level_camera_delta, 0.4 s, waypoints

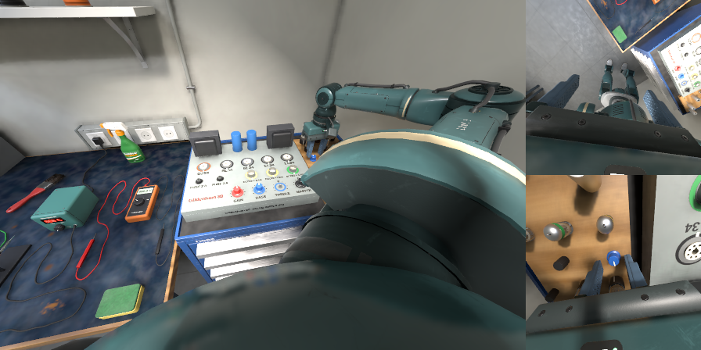R 196 402 531, 0 100 -1, -96 0 -27, 37. L -344 -33 25, 0 100 0, 65 0 76, 110. Base. Head -49 44. Camera 458, 0 70 71, 100 0 0

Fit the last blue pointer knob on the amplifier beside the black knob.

R500518499500500500500 L500500500 B500500500 E501500
